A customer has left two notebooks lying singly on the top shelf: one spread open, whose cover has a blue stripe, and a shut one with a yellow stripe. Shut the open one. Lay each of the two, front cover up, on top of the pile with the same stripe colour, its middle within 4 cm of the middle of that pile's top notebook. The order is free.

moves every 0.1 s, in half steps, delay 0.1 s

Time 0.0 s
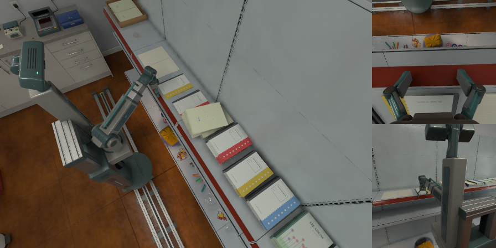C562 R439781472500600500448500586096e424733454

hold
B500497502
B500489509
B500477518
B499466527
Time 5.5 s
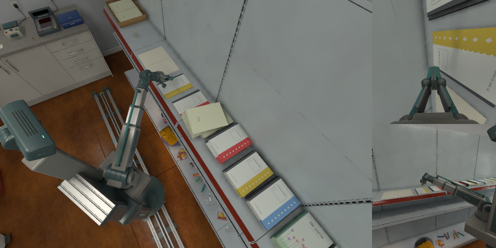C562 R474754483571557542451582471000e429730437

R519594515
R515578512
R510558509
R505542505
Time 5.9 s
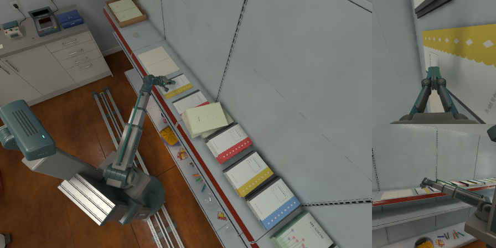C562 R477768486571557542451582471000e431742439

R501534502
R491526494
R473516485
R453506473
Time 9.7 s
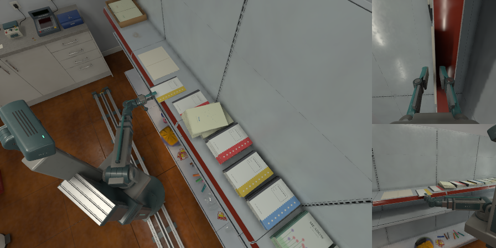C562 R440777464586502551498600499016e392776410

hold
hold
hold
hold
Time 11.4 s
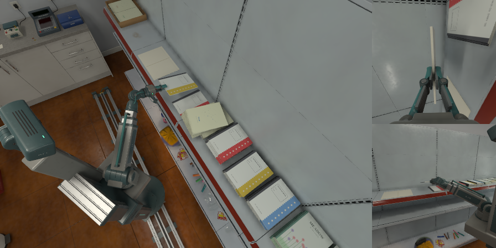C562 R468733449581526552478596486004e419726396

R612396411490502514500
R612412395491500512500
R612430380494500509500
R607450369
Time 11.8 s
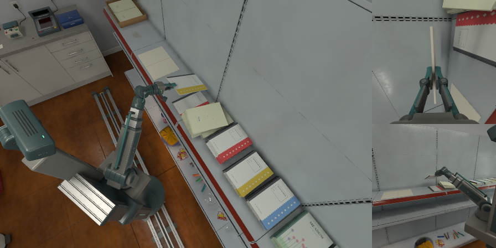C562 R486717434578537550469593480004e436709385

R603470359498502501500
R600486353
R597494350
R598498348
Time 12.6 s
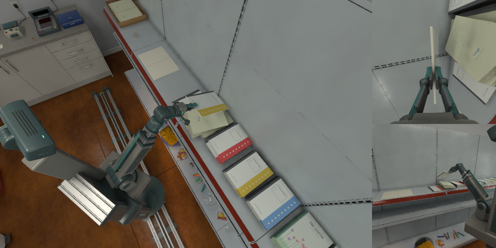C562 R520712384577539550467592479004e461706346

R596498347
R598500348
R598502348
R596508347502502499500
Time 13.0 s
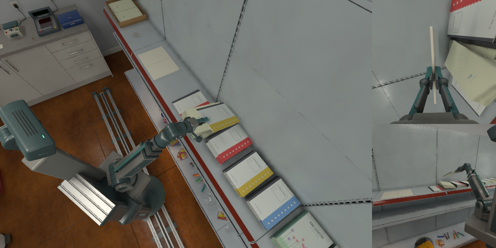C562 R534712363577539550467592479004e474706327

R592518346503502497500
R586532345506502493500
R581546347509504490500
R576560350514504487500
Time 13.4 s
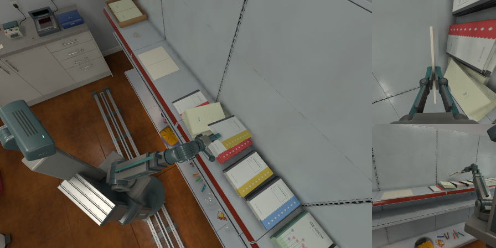C562 R549715339578537551469593481004e485711306

R569574353516504486500
R562586357519504484500
R557596360521504483500
R551596367521504483500
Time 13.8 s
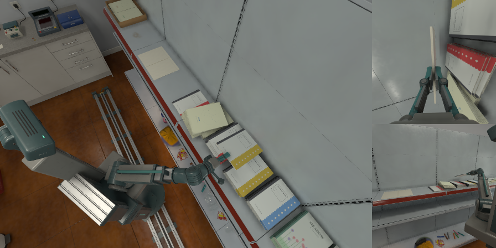C562 R560727315581526553476597490004e493727287

R549594376519504482500
R540580395516504486500
R531562419513504489500
R520540445508504492500
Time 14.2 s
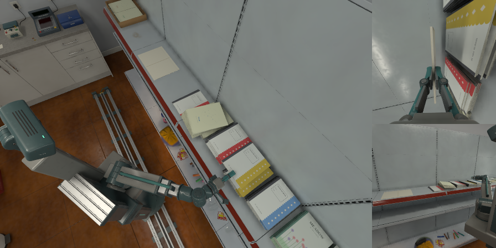C562 R568743295583511554486599501004e498743272

hold
R503508488
hold
hold
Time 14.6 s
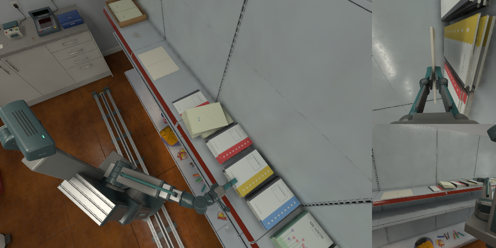C562 R569746291584509553488599503004e498747269

R500500500
R502502501
R506516502502500499500
R512532501503500497500
R520552501505500495500
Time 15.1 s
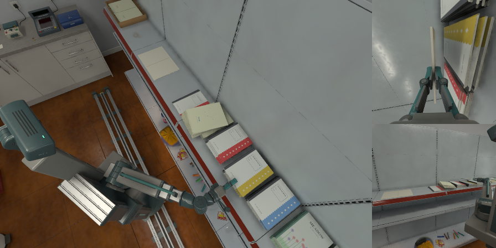C562 R570747291584509553488599503004e499749269

R527566501505500495500
R525564500505500495500
R518556501
R510544501
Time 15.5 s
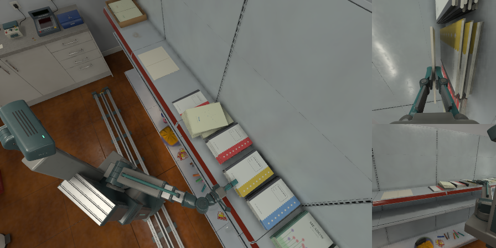C562 R574757291584505553490599506004e502758269

R504534501500500500510
R502518501497500505509
R504504501493500513514
R505492503486500523500
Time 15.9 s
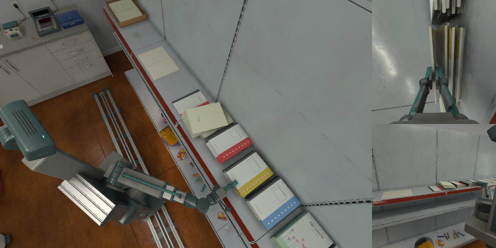C562 R574762291584506553489599506013e503760269

R507488504479500532508
R509490504473500540500
R509492504472500544500
R506496502471500546500
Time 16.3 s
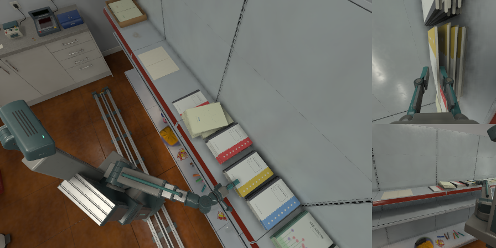C562 R576760292580530551469595492022e507748271

R502498499471500546500
R493498494473502540500
R486498490477502533500
R475500483483500525500
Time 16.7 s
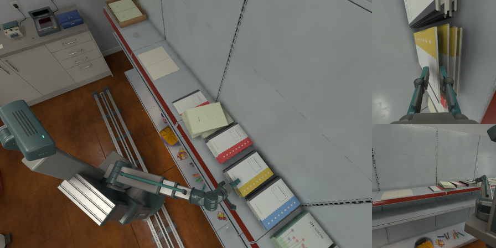C562 R576760292572553545450584481022e512736273

R466496479
R459480483496500507500
R456462493
R461454506
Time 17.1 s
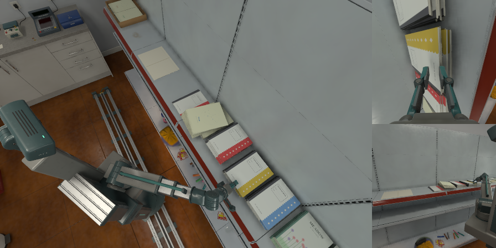C562 R570758289567561542443579476022e509731272

R471460515
R482472514500498500500
hold
hold
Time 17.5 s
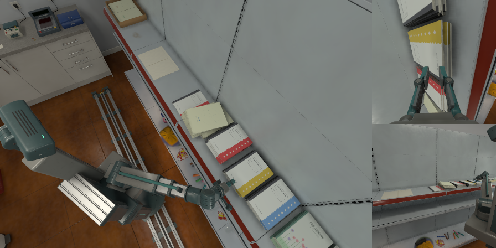C562 R566752291567562542443578476022e506727274

hold
hold
R496490515498500499500
R491480535496498499503
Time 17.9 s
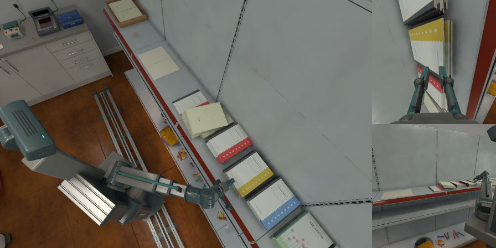C562 R565752291567562542443578476022e506726274

R486466569495496497503
R481454596493494496500
R478442624491492494500
R473432644489492493500
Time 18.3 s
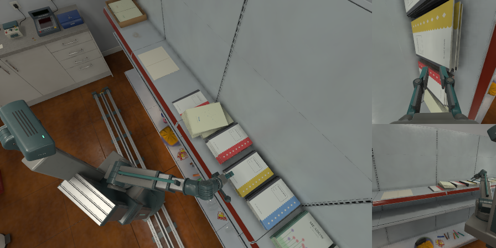C562 R563745305567562542445578471025e503721285

R466432654490490491500
R461436659488488491503
R450446661488486491500
R442456660486486490500
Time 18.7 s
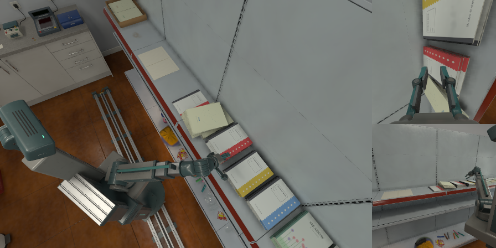C562 R557735330567562541451579463028e498713306

R432468660484484490500
R423478660483482487500
R418486656481482487500
R412494655481482487500
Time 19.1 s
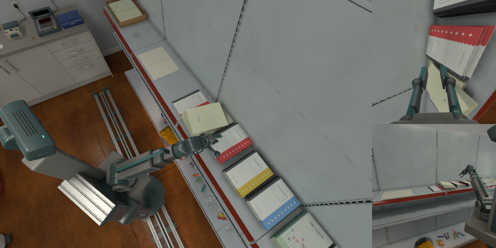C562 R546730355567562541459577451028e487710327

R411498652481480487500
R409498652481480487500
R409500652479480486500
R408500654479480486500
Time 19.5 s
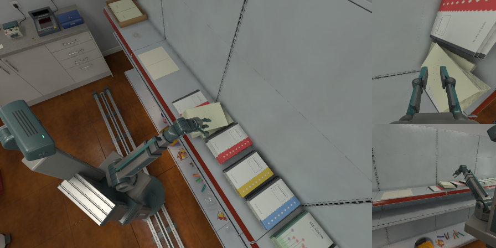C562 R531730380568561541471573439028e475710347

R408500654479480486500
R408500654481480487500
R409500652481480487500
R409500652481480487500
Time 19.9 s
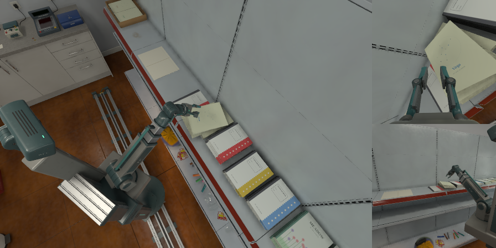C562 R515730408568561540485566427028e463710368

R409500652481480487500
R408498654481482487500
R408500654479482486500
R408500654479480486500
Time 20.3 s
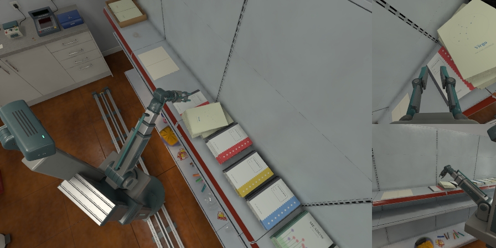C562 R502730429569560540496559419028e452709389

R409500652479480486500
R409500652481480487500
R409500652481480487500
R408500654481480487500
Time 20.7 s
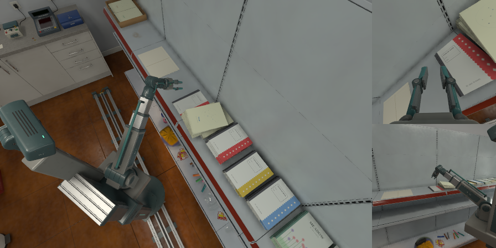C562 R486730457569559541510548413028e440708411

R408500654479480486500
R408500654479480486500
R408500654479482486500
R406500653479482486500
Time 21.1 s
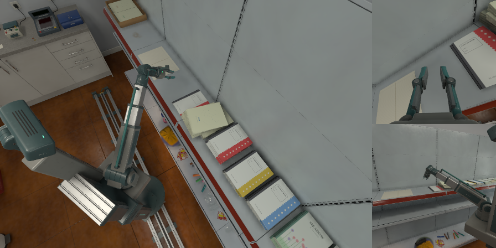C562 R473730478570559541521537410028e429708434

R406500653479482486500
R409500652479480486500
R410504654481480487500
R411508652481480487500
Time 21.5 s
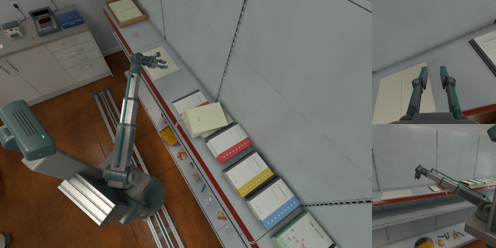C562 R457730506570558541534522409028e416707457

R415520653480482489500
R419534653480482489500
R423550652482484489500
R431564647484484490500
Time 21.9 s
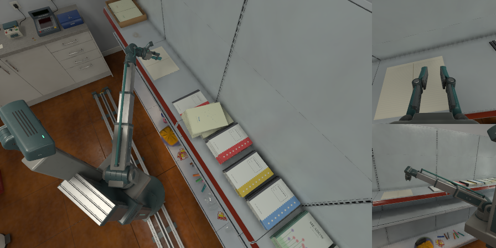C562 R446734528570558541543511410028e405710481

R438570637486486490500
R447570623488488491500
R458560597489490493500
R471544571493492496500
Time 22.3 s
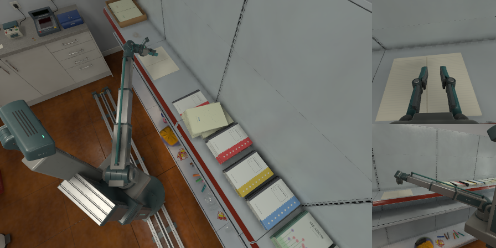C562 R437745548571557541549502413028e397719501

R481526543
hold
hold
hold
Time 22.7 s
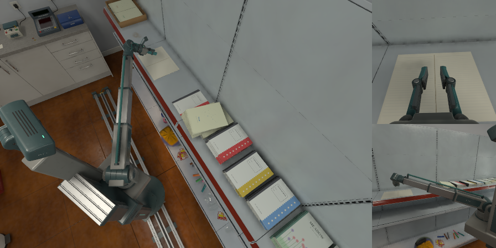C562 R434748554570558542551500414028e395722506

hold
R504518501
R505538503
R509570504
R511592507
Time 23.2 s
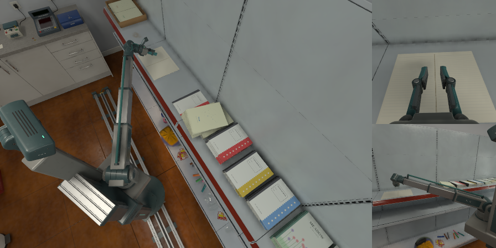C562 R435752554570558542551500414028e395726506

R511598507
R511590507
R507568504
R504550501
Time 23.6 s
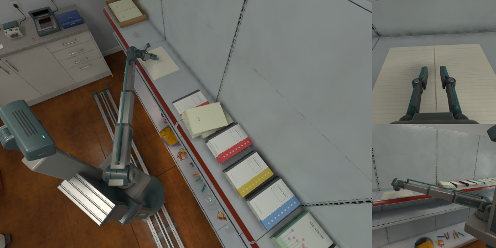C562 R437768555570558542551500414028e397739507

R502536501
R496530499
R482522489
R464512478
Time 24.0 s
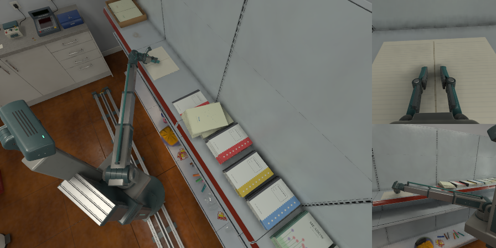C562 R437773555570557542551500414028e397744506

R443510466
R431510462
R433510462
R443508466
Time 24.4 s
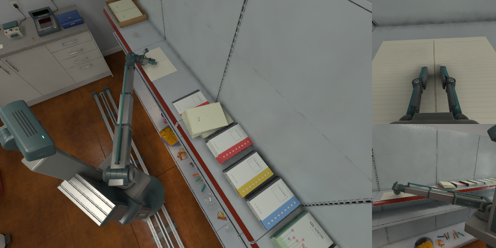C562 R429773550571557542551500414028e388744501

R460508477498500501500
hold
hold
hold
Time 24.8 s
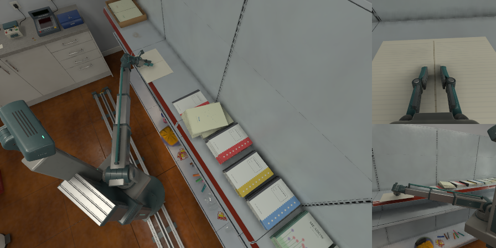C562 R423773546571557542551500414028e384744498

hold
R496492501
R491476502496498499500
R473466508488494489500
R451462514478486474500
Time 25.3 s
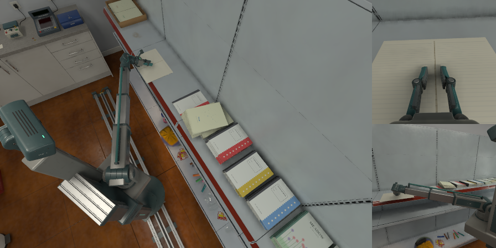C562 R421770547571557542552498415028e383742498

R424474524467480460500
R408484530459476450500
R396490533456472445500
R394492534455472443500
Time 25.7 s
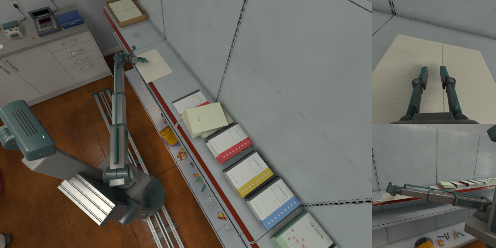C562 R408767551578547541558468425028e367744503

R392492534455470441500
R392494534454472440500
R390496533454472440500
R392496534454472440500
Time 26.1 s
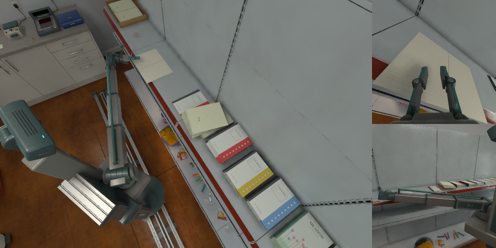C562 R391766556585531544552433447028e349751507

R392504532455474441500
R398516527459476442500
R412538521465484443500
R430554515474490450500
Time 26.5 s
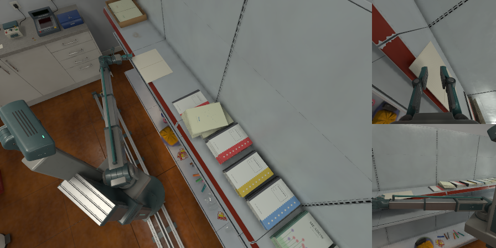C562 R374767561586514550531409472028e333761509

R465564514483494461500
R496558515490496475500
R524542521495498486500
R541522525
